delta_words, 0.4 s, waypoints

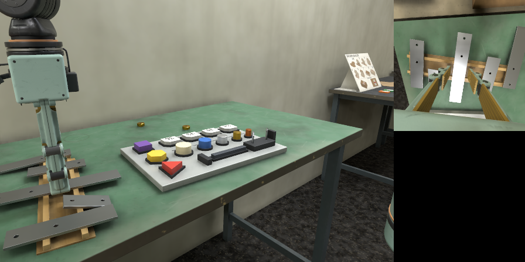R -287 259 511, 0 100 0, -47 0 88, 58. Base. Camera 1153, 0 31 95, 100 0 0

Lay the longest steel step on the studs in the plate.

R down 4 tipaway 0 B500500500
